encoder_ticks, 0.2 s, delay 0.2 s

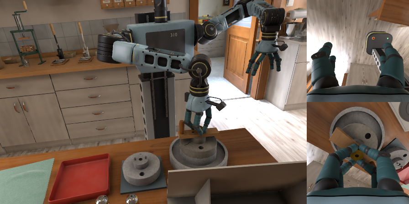R joints 97 14 -105 75 100 -79 121, 521 -30 900, 0 0 -100, 48 -88 0, 0, tips 21 -7 129, 19 10 130, -19 3 128, -19 -10 130. L joints 26 116 -23 127 -68 81 -66, 335 388 1000, 0 0 -100, 0 -100 0, 112, tips 19 66 131, 19 -66 131, -19 -66 131, -19 66 131. Torso joints 661. Base. Camera 1040 -306 1288, -88 21 -43, 27 96 -7
3149,2205,855,2902,3183,1148,3420,0,21,-7,129,19,10,130,-19,3,128,-19,-10,130,2344,3364,1792,3491,1273,2968,1302,112,19,66,131,19,-66,131,-19,-66,131,-19,66,131,661,0,0,2048

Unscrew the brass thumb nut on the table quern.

3127,2209,888,2902,3152,1129,2708,0,18,1,126,19,-7,122,-19,-6,122,-19,6,122,2346,3366,1787,3494,1272,2965,1302,112,19,66,131,19,-66,131,-19,-66,131,-19,66,131,663,0,0,2048
